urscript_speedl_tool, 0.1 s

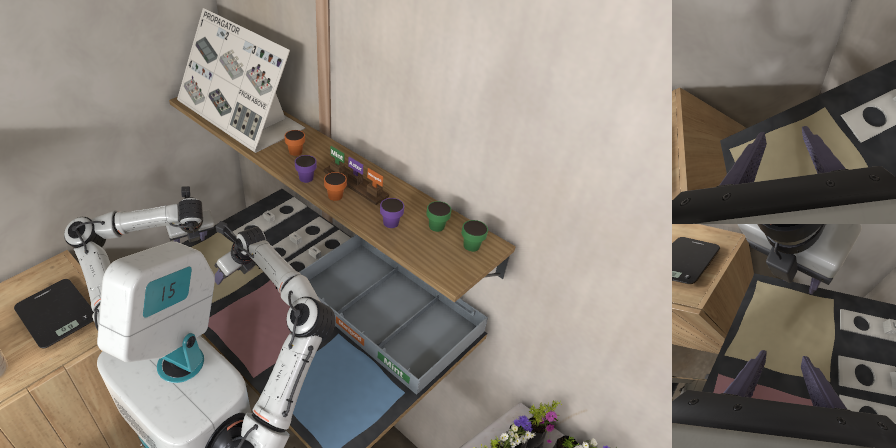R -321 1188 1129, -40 84 38, 68 -1 74, 64. L -461 1192 1276, -25 84 48, 90 2 44, 66. Base. Camera 2153, 0 66 75, 100 1 0

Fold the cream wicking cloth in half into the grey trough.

speedl(in_tool([0.030, 0.004, 0.046, -0.10, 0.12, 0.15]), a=5) # right
rq_move(133) # right
speedl(in_tool([0.012, -0.006, 0.030, 0.20, 0.07, -0.39]), a=5) # left
rq_move(131) # left
set_base([0.000, 0.000, 0.00])
